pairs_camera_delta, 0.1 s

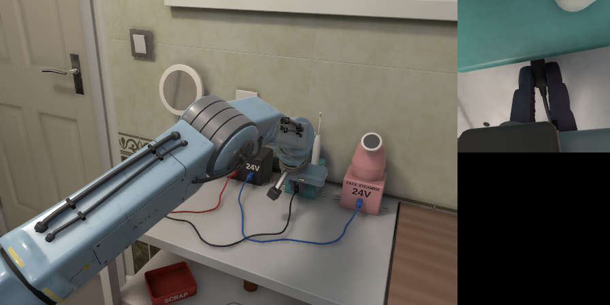R 175 89 965, 18 65 74, 90 21 -39, 11. Base. Camera 522, 2 -91 -42

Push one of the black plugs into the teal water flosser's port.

position x=+5 y=-4 z=+7 rotation rx=+0.9 ry=+0.3 rz=-0.7 grip=-11 | base forward=+0 left=+0 turn_left=+0.0
